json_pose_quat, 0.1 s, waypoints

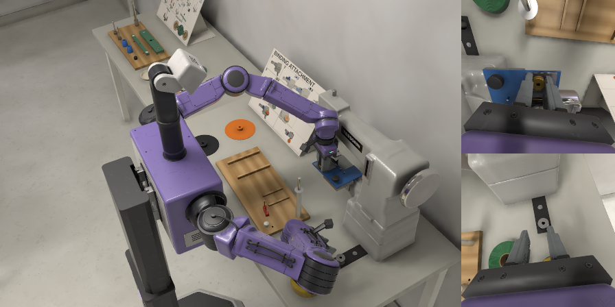R 456 -224 117, 64 3 -77, 4 -100 0, 34. L 591 34 213, 0 0 -100, 9 100 0, 23. Base. Camera -204 -1096 1627, 26 67 -70, 91 -42 -6
{"right": {"position": [0.456, -0.224, 0.117], "rotation": [0.009, -0.940, -0.020, -0.342], "gripper": 0.034}, "left": {"position": [0.591, 0.034, 0.213], "rotation": [0.000, 0.043, 0.999, 0.000], "gripper": 0.023}, "base": [0.000, 0.000, 0.000]}

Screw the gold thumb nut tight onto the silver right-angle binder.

{"right": {"position": [0.455, -0.224, 0.116], "rotation": [0.007, -0.941, -0.023, -0.339]}, "left": {"position": [0.591, 0.035, 0.213], "rotation": [0.000, -0.013, 1.000, 0.000], "gripper": 0.000}, "base": [0.000, 0.000, 0.001]}
